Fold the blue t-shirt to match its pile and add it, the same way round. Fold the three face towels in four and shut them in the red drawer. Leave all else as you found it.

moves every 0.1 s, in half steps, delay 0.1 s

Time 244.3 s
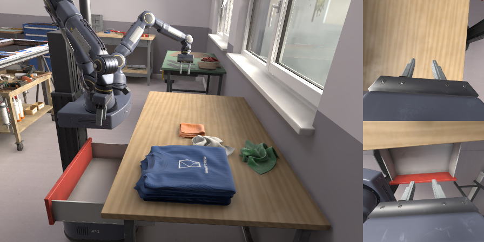C525 R425614477486599500502501400045e382508511 L511609677499591458400500502044e444525676

R568486539502474498500
R573488544505470497500
R573490544505470497500
R573490546505470497500
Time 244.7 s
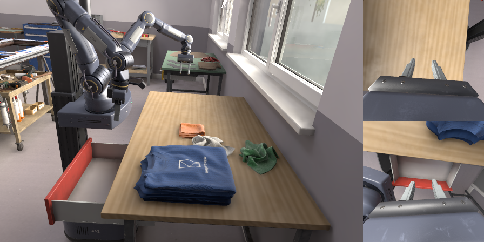C525 R442611487487599499525503403045e389508507 L511609677499591458400500502044e444525676

R571492545505472497500
R571494547505470497500
R571496547503470496500
R571496547503470496500
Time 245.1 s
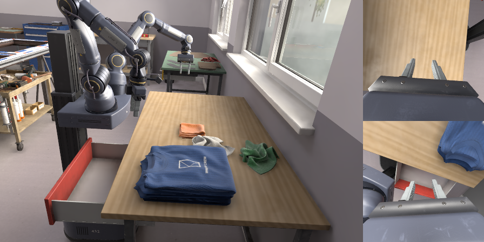C525 R456610495489599500543505410045e397507505 L511609677499591458400500502044e444525676

R569498547504470499500
R567498546504470499500
R567500548505470497500
R565500548505472497500
